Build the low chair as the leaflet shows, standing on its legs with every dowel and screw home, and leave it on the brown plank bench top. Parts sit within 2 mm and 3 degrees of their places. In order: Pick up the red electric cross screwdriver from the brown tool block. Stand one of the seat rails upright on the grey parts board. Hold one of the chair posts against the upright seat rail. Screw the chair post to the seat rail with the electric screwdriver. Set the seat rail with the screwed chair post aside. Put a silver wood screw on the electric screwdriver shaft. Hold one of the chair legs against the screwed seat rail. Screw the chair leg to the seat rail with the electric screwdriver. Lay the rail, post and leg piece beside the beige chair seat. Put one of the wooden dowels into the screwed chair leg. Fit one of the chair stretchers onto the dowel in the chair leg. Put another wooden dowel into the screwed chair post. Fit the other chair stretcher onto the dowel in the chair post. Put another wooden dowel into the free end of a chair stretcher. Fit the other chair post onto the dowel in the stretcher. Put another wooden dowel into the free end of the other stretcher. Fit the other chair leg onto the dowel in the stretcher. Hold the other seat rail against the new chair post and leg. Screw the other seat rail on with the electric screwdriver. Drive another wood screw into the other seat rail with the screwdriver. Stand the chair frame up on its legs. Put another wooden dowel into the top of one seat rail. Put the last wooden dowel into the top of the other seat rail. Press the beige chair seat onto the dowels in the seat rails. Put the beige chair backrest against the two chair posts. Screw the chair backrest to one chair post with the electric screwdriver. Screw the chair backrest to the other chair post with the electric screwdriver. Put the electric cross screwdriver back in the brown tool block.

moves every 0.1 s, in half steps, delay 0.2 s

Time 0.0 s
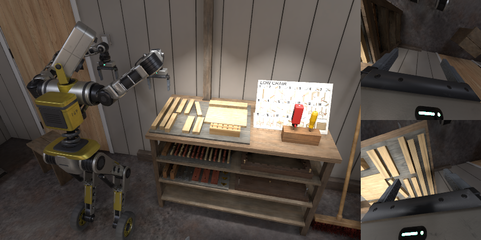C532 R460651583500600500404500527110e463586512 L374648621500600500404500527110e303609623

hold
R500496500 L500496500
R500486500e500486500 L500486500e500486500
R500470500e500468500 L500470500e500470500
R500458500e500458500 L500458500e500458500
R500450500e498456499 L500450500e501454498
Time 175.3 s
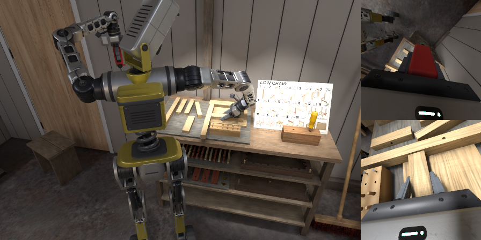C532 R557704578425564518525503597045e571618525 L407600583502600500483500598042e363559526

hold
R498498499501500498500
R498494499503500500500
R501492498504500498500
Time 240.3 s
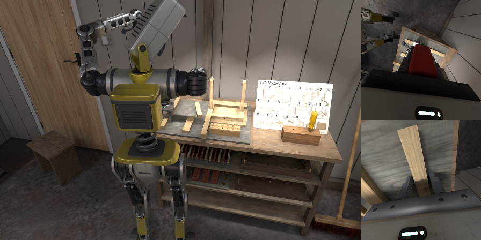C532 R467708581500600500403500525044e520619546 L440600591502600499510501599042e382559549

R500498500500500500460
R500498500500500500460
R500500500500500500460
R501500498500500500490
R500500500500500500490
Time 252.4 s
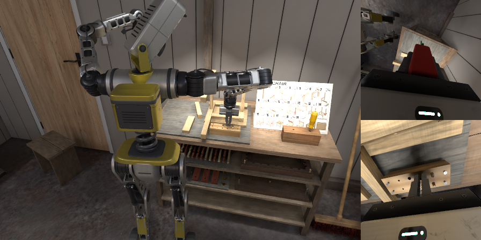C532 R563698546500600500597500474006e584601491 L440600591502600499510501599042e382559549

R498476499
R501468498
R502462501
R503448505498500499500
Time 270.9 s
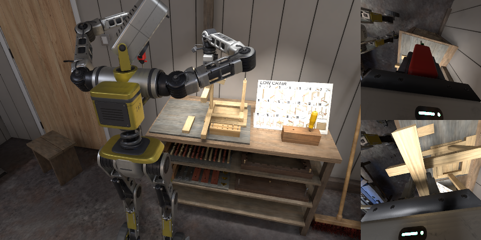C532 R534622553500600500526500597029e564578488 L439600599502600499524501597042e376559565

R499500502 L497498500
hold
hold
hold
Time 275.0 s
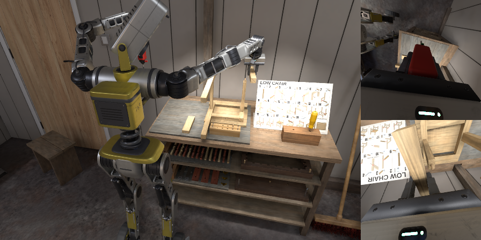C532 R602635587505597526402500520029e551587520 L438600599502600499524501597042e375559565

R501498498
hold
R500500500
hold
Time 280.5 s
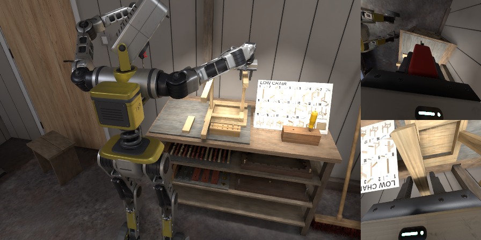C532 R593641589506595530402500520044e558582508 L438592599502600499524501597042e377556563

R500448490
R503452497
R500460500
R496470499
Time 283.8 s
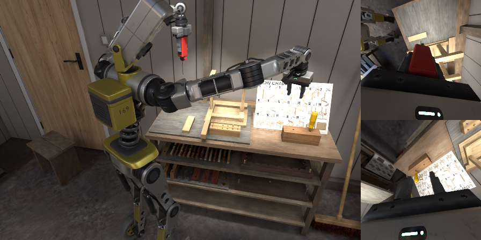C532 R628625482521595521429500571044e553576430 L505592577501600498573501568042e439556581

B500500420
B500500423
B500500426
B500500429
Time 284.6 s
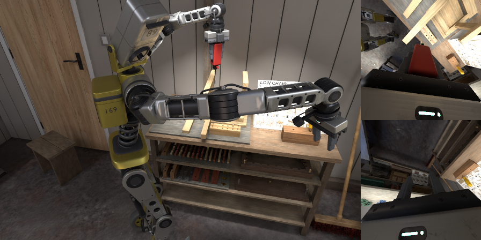C532 R610625395529595510468500595044e520576383 L544592535500600498596501528042e485556569

R500500503 L499498502 B500500457
B500500465
B500500472
B500500480
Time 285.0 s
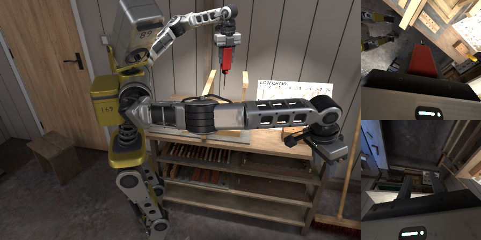C532 R597625371530595505483500598044e507576373 L551592519500600498599501514042e497556562

R502498501 L499498502 B500500488
L499498504
R500500503 L500498503
hold
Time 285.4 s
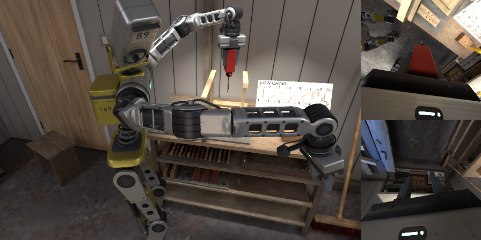C532 R591625363530595504488500599044e503576370 L553592513500600498600501509042e501556560

hold
L500500500
L503510505
L510524513500498500500
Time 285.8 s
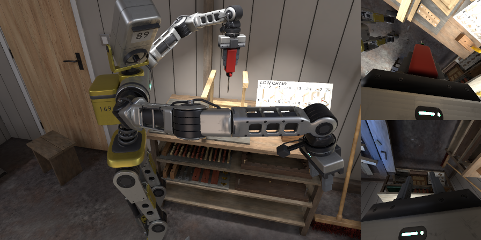C532 R591625363530595504488500599044e503576370 L553592513500600498600500509042e501556560

L521546522500494500500
L527566530500488500500
L532580537500484500500
L534584538500480500500
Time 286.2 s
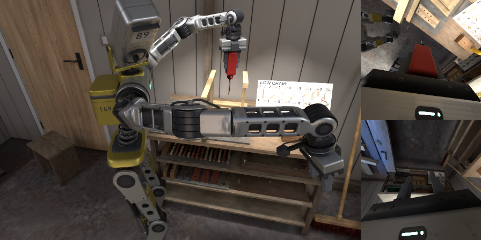C532 R591625363530595504488500599044e503576370 L557600517500600498599501512042e502561563

L535586539500478500500
R500500500 L535586539501478498500
L535586539501478498500
L535584539500478500500
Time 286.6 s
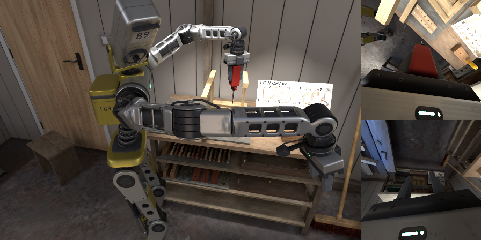C532 R591625363530595504488500599044e503576370 L564620525500600498596501527042e505570567

L535584539500478500500
L535584539501478498500
L533580535501482498500
L529572531501488498500
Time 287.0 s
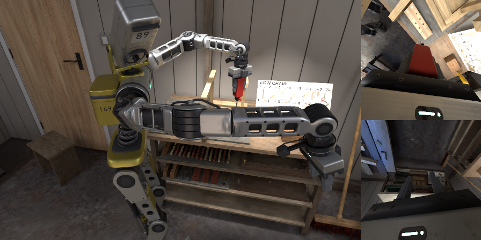C532 R591625363530595504488500599044e503576370 L572639534500600498590501543042e508580567

L522552523501494498500
L513532516498496499500
L505512507
L502500501500500500500
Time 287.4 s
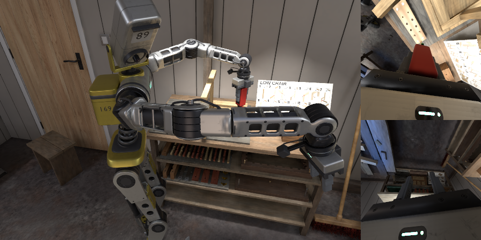C532 R591625363530595504488500599044e503576370 L578654540501600499586500550042e511588565

hold
hold
hold
L497506503
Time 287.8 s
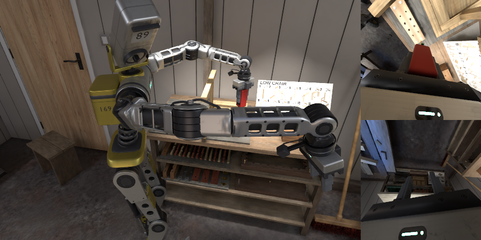C532 R591625363530595504488500599044e503576370 L579655541501600499586500551042e511588565

L498516506
L498522506
L498520506498500499500
L497516503
L499512502
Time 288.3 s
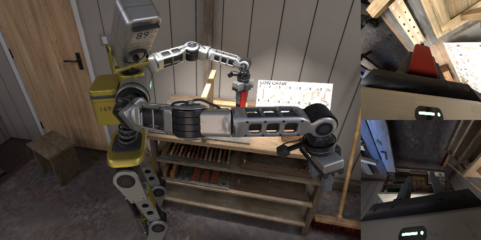C532 R591625363530595504488500599044e503576370 L578659542501600498586500551042e510590566

L500510500
L500510500
L500510500
L500514500
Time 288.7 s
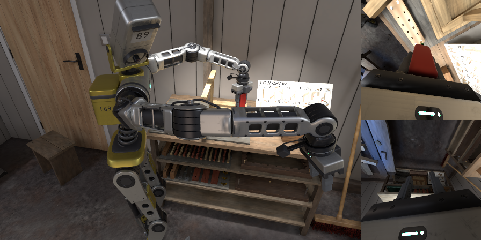C532 R591625363530595504488500599044e503576370 L578662542501600498586500551042e511591566

hold
hold
hold
hold
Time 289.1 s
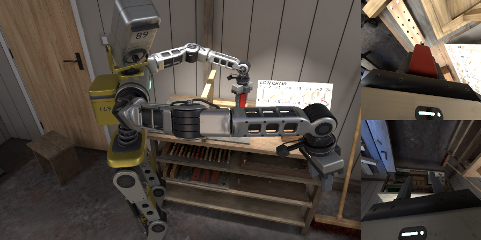C532 R591625363530595504488500599044e503576370 L578662542501600498586500551042e511592566

hold
hold
hold
R502500501 L500504500
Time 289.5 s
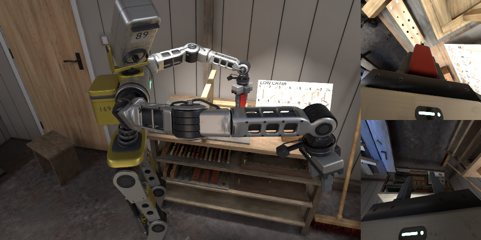C532 R591625363530595504488500599044e503576370 L578662542501600498586500551042e511592566

L500498500
L500490500
L500482500
L500470500
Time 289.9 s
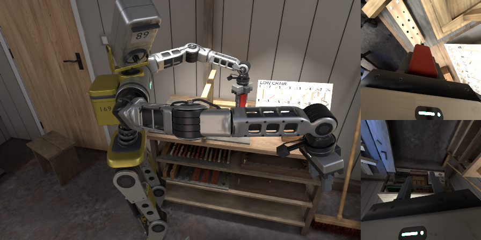C532 R591625363530595504488500599044e503576370 L578662542501600498586500551042e511591566

L500460500
L500448500
L498442499
L500450497
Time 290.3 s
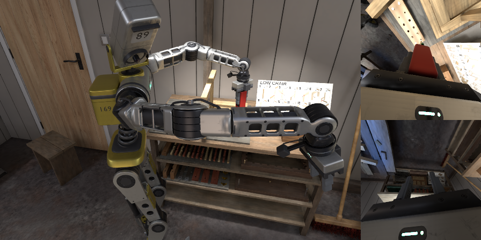C532 R591625363530595504488500599044e503576370 L578655542501600498586500551042e510587567

L501462498
L500478500
hold
hold
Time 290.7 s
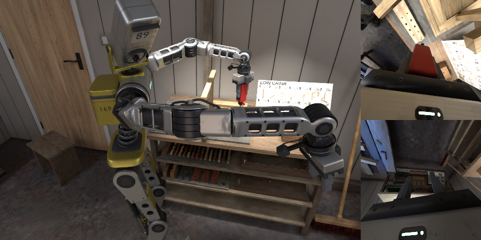C532 R591625363530595504488500599044e503576370 L578646542501600498586500551042e509584566

hold
L496484499e498484499
L493466497
L489436494
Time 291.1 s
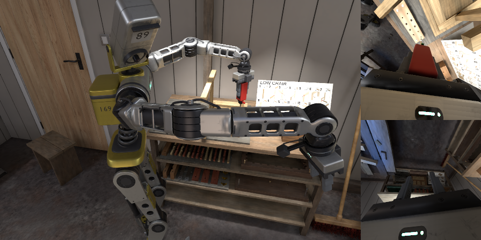C532 R591625363530595504488500599044e503576370 L578644542501600498586500551042e509583566

L484414495
L481400492
L478396490
L478394490
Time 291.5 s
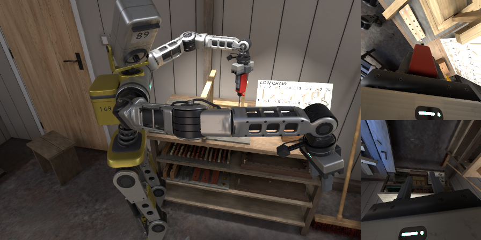C532 R591625363530595504488500599044e503576370 L575627541502600498586500551042e506574567

L478394490
L476396488
L476396488
L476400485
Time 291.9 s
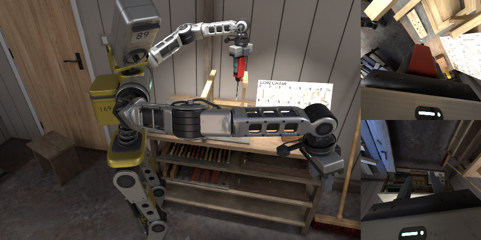C532 R591625363530595504488500599044e503576370 L570604538501600498586500551042e503564565

L477410487
L484434492
L489458494
L497480497
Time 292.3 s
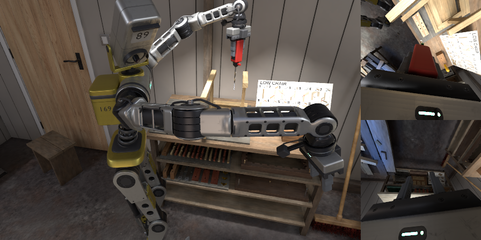C532 R591625363530595504488500599044e503576370 L565585536501600498586500551042e501557560

hold
hold
hold
B500500501
B500500508
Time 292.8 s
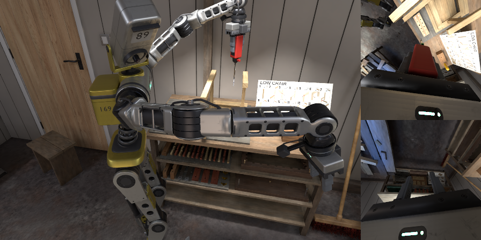C532 R591625363530595504488500599044e503576370 L565583536501600498586500551042e501556558

B500500520
R500500503 L497498503 B500500534
R502498504 B500500547
R502498504 B500500557
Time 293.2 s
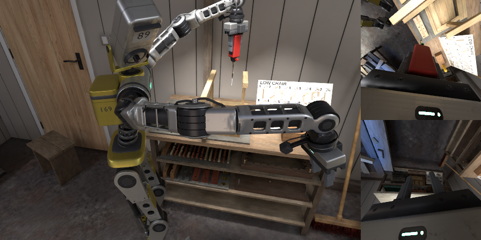C532 R598625372530595506482500598044e509576374 L561583543501600498583500555042e496556562

R500500503 L499498502 B500500565
B500500570
B500500572
B500500571
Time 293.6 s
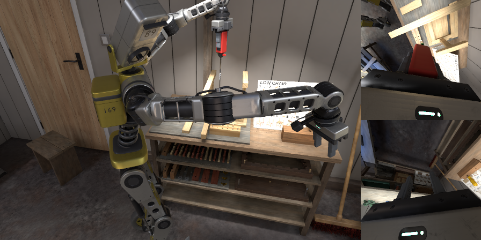C532 R615625406528595511463500593044e528576391 L545583566502600498571500571042e478556572

R500500500 B500500568
B500500561
B500500552
R500498497 B500500540
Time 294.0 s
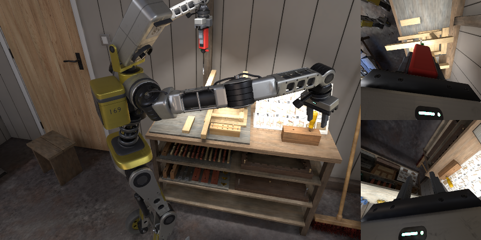C532 R625625445525595516445500583044e543576412 L524583587502600498555500584042e457556579

R499500494 B500500527
B500500513
R499500494 L503496497502500501500
hold
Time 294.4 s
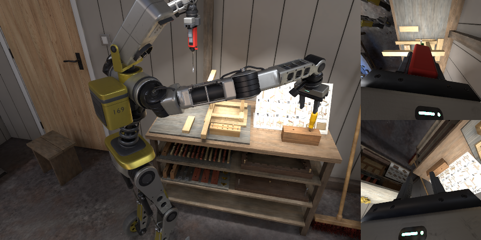C532 R627625462524595519438500578044e549576422 L513583594502600499547500588042e447556580

hold
hold
R487502510500494497500
R474506520498484493500
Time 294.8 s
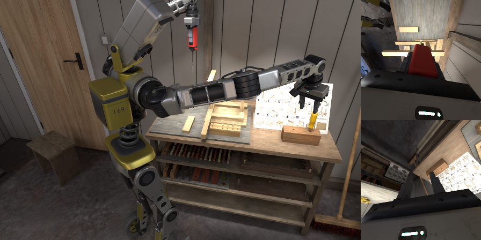C532 R627625461524595519438500578044e548576421 L514583594502600499547500588042e448556580

R458502533496466486500
R443498544494448479500
R433492554493434474500
R429488558491428472500e486512457
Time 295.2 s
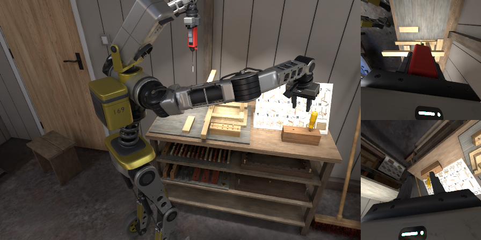C532 R618626468528593522421510560044e545575412 L514583594502600499547500588042e448556580

R427486562489426473500
R423486563486426473500
R420484566486426473500
R419486568486426473500
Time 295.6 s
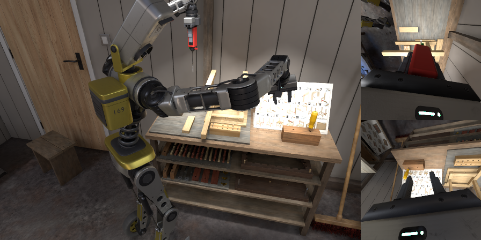C532 R602623482533589532406532508044e543577405 L514583594502600499547500588042e448556580

R416486568484426472500
R414484571483426473500e502478520
R412486573483428473500e505472532
R411488575481430472500e507472539
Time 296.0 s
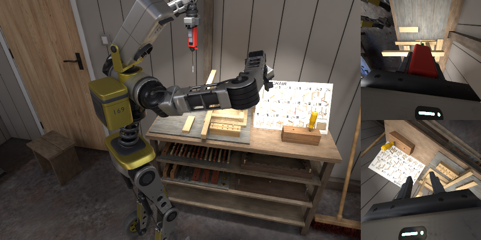C532 R584619497532586539426549453044e543574407 L514583594502600499547500588042e448556580

R409492573481430472500e508472548
R409494573481432472509e506470556
R411496575481434472500e505470566
R411498575483434473506e503470572
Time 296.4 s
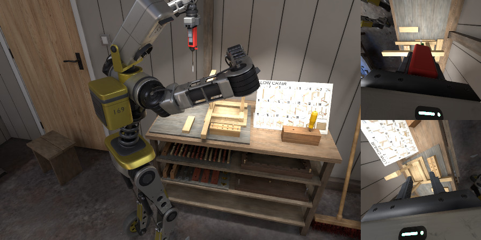C532 R564618514528586543474550418053e544567418 L514583594502600499547500588042e448556580

R409504573482436475500e498470578
R408508572482438475500e495474586
R409516570483438476500e491480591
R412522570483440476500
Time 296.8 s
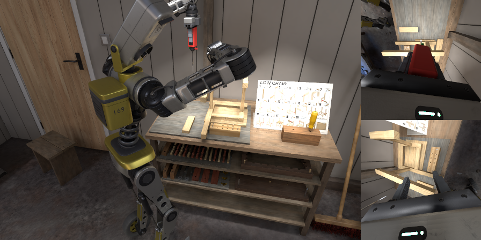C532 R544618530525587543527537411059e544561436 L514583594502600499547500588042e448556580

R414532567482442478500
R414542564482444480500
R422554558484448485500
R430564551486452486500
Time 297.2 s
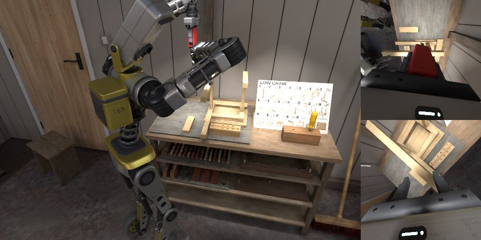C532 R524625545520589541568517429059e540560458 L514583594502600499547500588042e448556580

R439574543488458490500e475528578
R445584535488464493500
R456596526489470494500
R465604521493474497500
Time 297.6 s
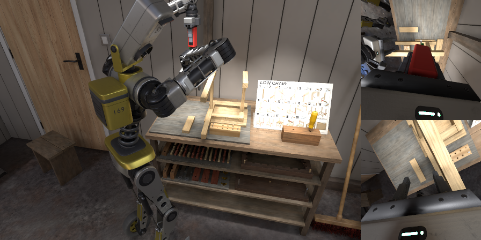C532 R510642555515592537589504454059e535566476 L514583594502600499547500588042e448556580

R473610514494480498500
R480612509496484499500
R485614506497488500500e488564534
R490614502497492500500
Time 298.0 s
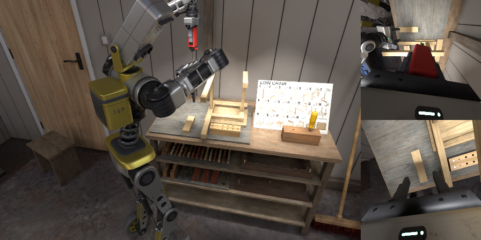C532 R504666559511593534595500470059e532581487 L514583594502600499547500588042e448556580

R493610502499494502500
R496600502e498588509 Le500500500
R498576499500498500500e500576500
R501550498e500556497
